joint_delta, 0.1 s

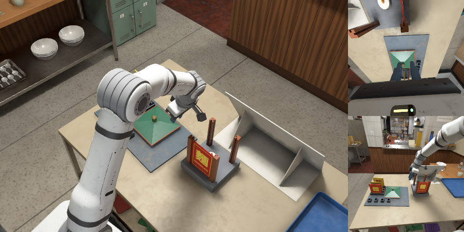R joints -3 28 103 23 48 -93, 594 95 237, 5 30 -95, -99 17 0, 22. Torso joints 557. Base. Camera -85 -384 1207, 53 38 -76, 59 -81 1

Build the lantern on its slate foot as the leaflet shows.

R435523466486489579500 B500500500
